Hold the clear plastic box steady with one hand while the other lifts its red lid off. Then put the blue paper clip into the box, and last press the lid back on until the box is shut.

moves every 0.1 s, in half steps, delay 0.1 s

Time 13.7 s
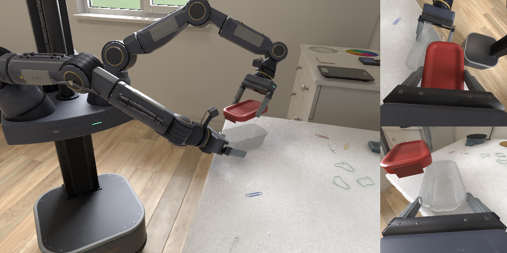C528 R540624450578547541546500411110e425560441 L552605481457581461432500573097e506527522

R468494484 L512534571502480500500
R445490470e474446460 L507556545500488500500
R421486463 L502572522
R406480460 L500572508500498500500
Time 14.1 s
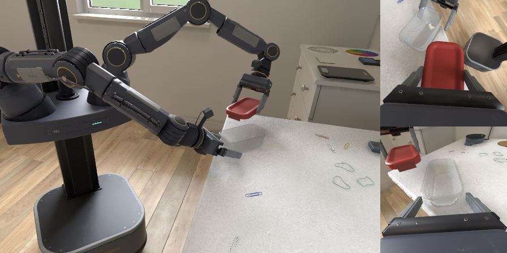C528 R534623447578547541546500411110e422554436 L555612496464582455422500563097e507528529

R403478462 L498556502
R397474464 L498534500
R398474468 L498514500
R396472468e430444455 L498504500
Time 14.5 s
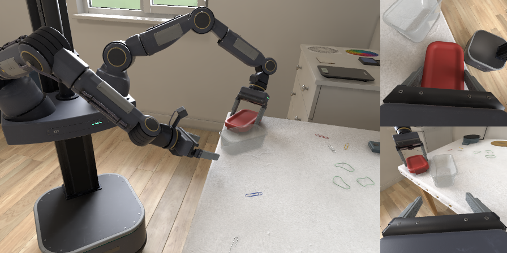C528 R514619439579547540546499411110e409539421 L556624497464582455422500562097e510535529

R398472468e432448465
R400472467e431450471
R400472467
R398472468
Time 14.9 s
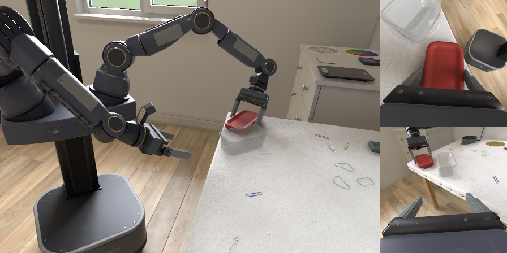C528 R493613432579547540546499411110e393528412 L556625497464582455422500562097e510535529

R400474467
R403476466
R411476471 L498498500500500500513
R431480479
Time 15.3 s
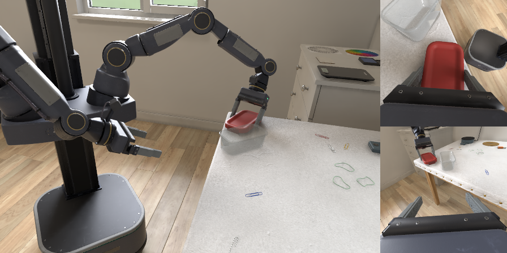C528 R472608425579547540546499411110e378519409 L556625497464582455422500562097e510536529

R456488486
R478494492
hold
hold
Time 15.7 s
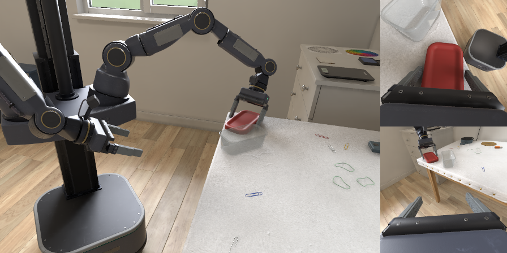C528 R462605421578547541546500411110e370515409 L556625497464582456422500562110e510536529

hold
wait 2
L498486500
L498470498
R496498501 L495452493496496501500
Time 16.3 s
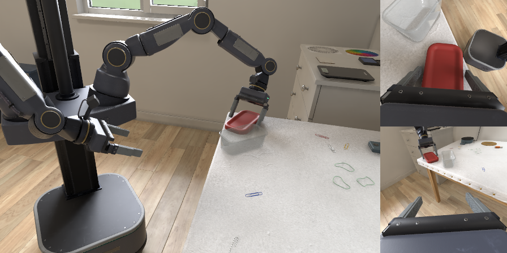C528 R462605421578547541546500411110e370515409 L556624497464582455422500562110e510535529

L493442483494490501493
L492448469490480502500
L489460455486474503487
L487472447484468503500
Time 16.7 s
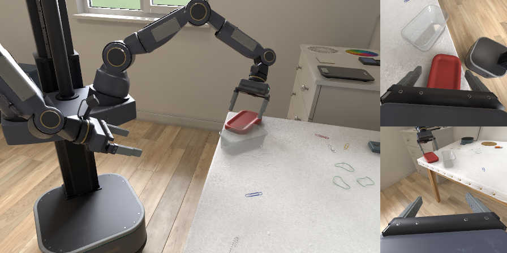C528 R462605421578547541546500411110e370515409 L555614493467580450417502556110e507528530

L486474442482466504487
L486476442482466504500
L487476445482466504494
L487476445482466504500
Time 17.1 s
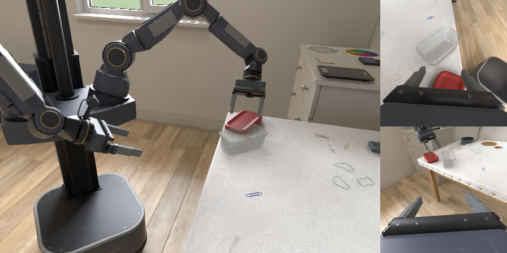C528 R462605421578547541546500411110e370515409 L552609480481571432405505532084e502521531

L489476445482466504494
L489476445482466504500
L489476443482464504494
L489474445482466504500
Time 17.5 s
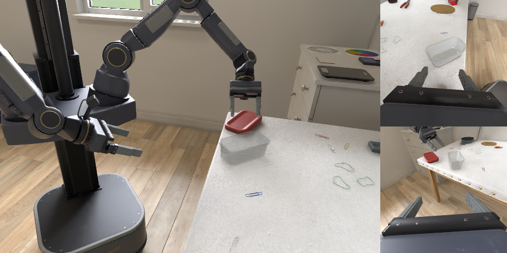C528 R462605421578547541546500411110e370515409 L550604468498561421400504506072e498516533

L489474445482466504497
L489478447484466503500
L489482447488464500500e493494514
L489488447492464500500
